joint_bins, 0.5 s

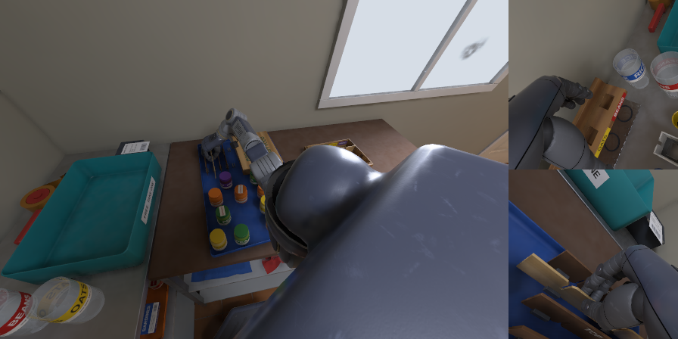R joints 46 60 -23 29 60 -77 -94, 597 -481 57, 16 -7 -98, 64 77 5, 0, tips 15 41 124, 24 55 126, 7 55 125, -10 40 65, -22 39 59. L joints 78 83 -51 112 74 -98 32, 429 355 346, 0 0 -100, -99 -15 0, 96, tips 15 12 123, 21 -106 124, 4 -106 125, -13 -107 122, -28 -104 102. Torso joints 621. Base. Head -56 47. Camera 79 -66 661, 38 -56 -73, -83 -56 0

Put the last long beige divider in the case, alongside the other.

145 130 120 184 126 104 182 1 128 133 126 128 126 127 128 126 127 128 128 124 128 129 126 128 128 128 128 128 128 128 255 128 128 128 128 128 128 128 128 128 128 128 128 128 128 128 128 128 128 128 128 128
